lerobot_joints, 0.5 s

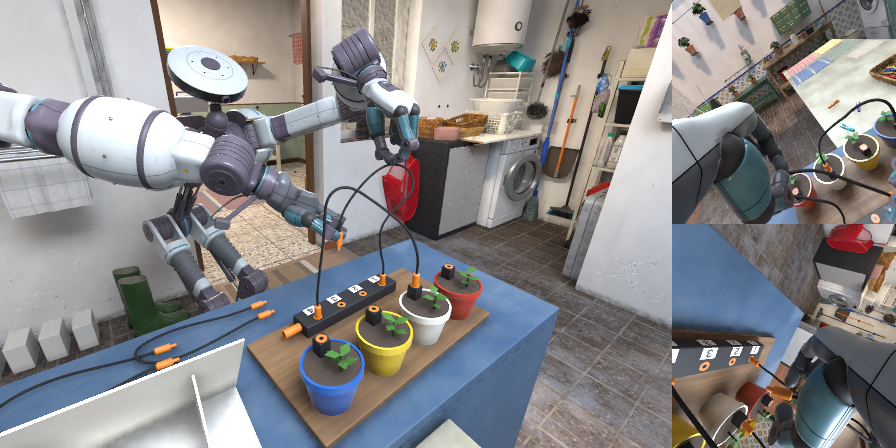R joints -12 122 44 106 135 -19 -125, 851 -248 179, 92 12 -38, -26 90 -35, 12, tips 25 35 133, 26 81 135, 9 54 93. L joints 144 13 -84 75 71 -69 46, 907 -152 313, 17 -6 -98, -92 34 -18, 0, tips 24 -48 134, 28 -64 136, 9 -56 79. Torso joints 283. Base. Camera 1166 -744 455, -51 76 -39, 83 56 0
{"right_j1.pos": -11.9, "right_j2.pos": 122.0, "right_j3.pos": 43.9, "right_j4.pos": 106.3, "right_j5.pos": 135.4, "right_j6.pos": -19.4, "right_j7.pos": -124.5, "right_grip.pos": 10, "right_thumb_x.pos": 24.5, "right_thumb_y.pos": 35.3, "right_thumb_z.pos": 132.8, "right_index_x.pos": 25.9, "right_index_y.pos": 81.2, "right_index_z.pos": 134.7, "right_middle_x.pos": 8.6, "right_middle_y.pos": 54.4, "right_middle_z.pos": 92.9, "left_j1.pos": 143.6, "left_j2.pos": 13.4, "left_j3.pos": -84.2, "left_j4.pos": 74.5, "left_j5.pos": 71.1, "left_j6.pos": -69.4, "left_j7.pos": 45.8, "left_grip.pos": 0, "left_thumb_x.pos": 23.7, "left_thumb_y.pos": -48.3, "left_thumb_z.pos": 134.5, "left_index_x.pos": 27.9, "left_index_y.pos": -64.0, "left_index_z.pos": 136.4, "left_middle_x.pos": 8.7, "left_middle_y.pos": -55.8, "left_middle_z.pos": 78.6, "t1.pos": 283.4, "forward.pos": 0.0, "left.pos": 0.0, "turn_left.pos": 0.0}

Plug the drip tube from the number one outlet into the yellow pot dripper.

{"right_j1.pos": -11.8, "right_j2.pos": 122.0, "right_j3.pos": 43.8, "right_j4.pos": 106.4, "right_j5.pos": 135.3, "right_j6.pos": -19.4, "right_j7.pos": -124.4, "right_grip.pos": 4, "right_thumb_x.pos": 23.6, "right_thumb_y.pos": 39.1, "right_thumb_z.pos": 133.5, "right_index_x.pos": 26.5, "right_index_y.pos": 74.6, "right_index_z.pos": 135.7, "right_middle_x.pos": 8.6, "right_middle_y.pos": 54.5, "right_middle_z.pos": 92.5, "left_j1.pos": 143.6, "left_j2.pos": 13.4, "left_j3.pos": -84.2, "left_j4.pos": 74.5, "left_j5.pos": 71.2, "left_j6.pos": -69.4, "left_j7.pos": 45.8, "left_grip.pos": 0, "left_thumb_x.pos": 27.8, "left_thumb_y.pos": -71.2, "left_thumb_z.pos": 119.9, "left_index_x.pos": 32.7, "left_index_y.pos": -42.8, "left_index_z.pos": 120.4, "left_middle_x.pos": 8.7, "left_middle_y.pos": -55.6, "left_middle_z.pos": 78.4, "t1.pos": 283.5, "forward.pos": 0.1, "left.pos": -0.2, "turn_left.pos": 0.0}
